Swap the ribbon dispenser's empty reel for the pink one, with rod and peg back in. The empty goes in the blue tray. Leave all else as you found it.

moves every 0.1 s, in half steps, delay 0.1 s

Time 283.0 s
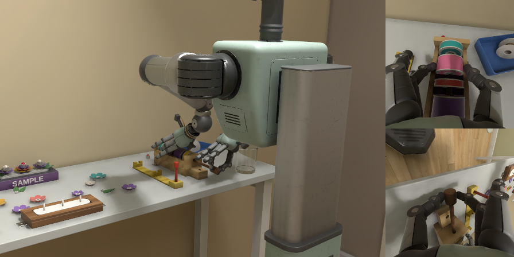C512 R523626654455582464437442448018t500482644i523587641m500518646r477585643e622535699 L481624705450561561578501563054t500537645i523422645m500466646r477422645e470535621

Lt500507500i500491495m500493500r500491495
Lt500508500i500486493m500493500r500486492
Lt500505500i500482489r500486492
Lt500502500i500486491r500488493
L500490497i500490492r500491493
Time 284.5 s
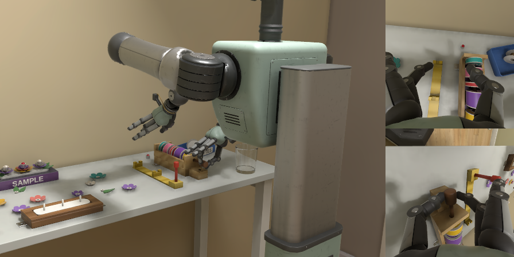C512 R511625669455582464437442448018t500482644i523587641m500518646r477585643e612532701 L457601688458575551578501563068t500544645i523398629m500458646r477398629e443515601

R475498528e475504506 L405448427480500484500
R483498522e480500502 L410452430481500485500
R486498517 L421458439484500488500
R491498508 L439466454487500490500
R498500503 L462480470492500494500
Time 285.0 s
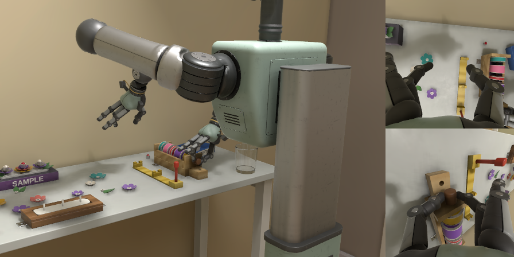C512 R506625675455582464437442448018t500482644i523587641m500518646r477585643e608532702 L435590671469587538578500562068t500544645i523397629m500458646r477398629e429507579

L480488484495500496500
L493496492
hold
hold
hold
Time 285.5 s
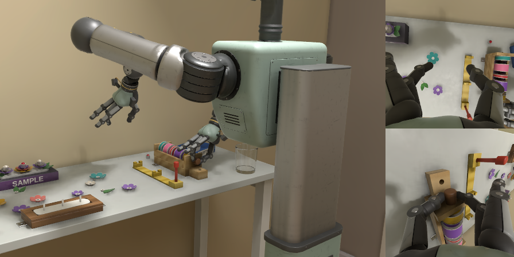C512 R506625675455582464437442448018t500482644i523587641m500518646r477585643e608532702 L433588669471588536578500562068t500544645i523397629m500458646r477398629e428507576

hold
R502498497 L502498497
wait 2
L501498498
hold
Rt500515494i500501499m500476490r500503498
Rt500505498i500501500m500491497r500501499
R502498497t500499500m500500501r500501500
Ri500501499m500501500
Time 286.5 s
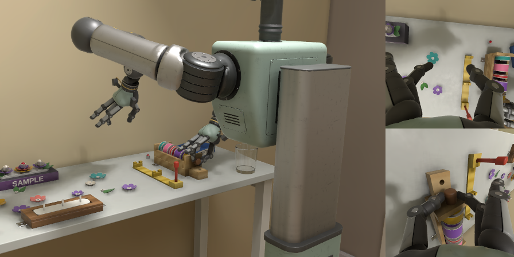C512 R507625675455582464437442448020t500482645i523587642m500519646r477583644e608532702 L433588669471588536578500562068t500544645i523397629m500458646r477398629e428507577

Rt500499500r500502499
R501498498m500500499
Rt500496500i500503498m500502499r500503498
Rt500491500i500506496m500507500r500508495
Rt500491500i500511492m500508500r500507496
